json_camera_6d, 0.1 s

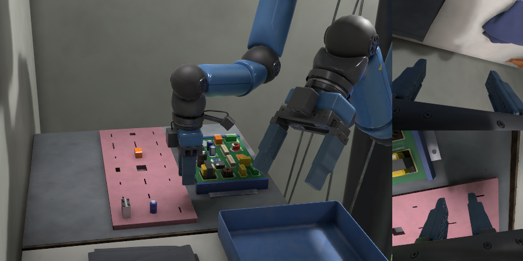R -21 100 1301, -3 91 41, 20 41 -89, 33. L 131 58 825, -45 87 -19, 61 15 -78, 94. Base. Camera 700, 3 -91 -41
{"right": {"position": [-0.021, 0.100, 1.301], "rotation": [0.979, -0.060, 0.195, 0.202, 0.409, -0.890], "gripper": 0.033}, "left": {"position": [0.131, 0.058, 0.825], "rotation": [0.652, 0.469, 0.596, 0.607, 0.149, -0.781], "gripper": 0.094}, "base": [0.000, 0.000, 0.000]}

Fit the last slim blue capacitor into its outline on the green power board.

{"right": {"position": [-0.062, 0.115, 1.272], "rotation": [0.979, -0.054, 0.197, 0.202, 0.406, -0.891], "gripper": 0.033}, "left": {"position": [0.131, 0.058, 0.825], "rotation": [0.651, 0.469, 0.597, 0.607, 0.151, -0.780], "gripper": 0.094}, "base": [0.000, 0.000, 0.000]}
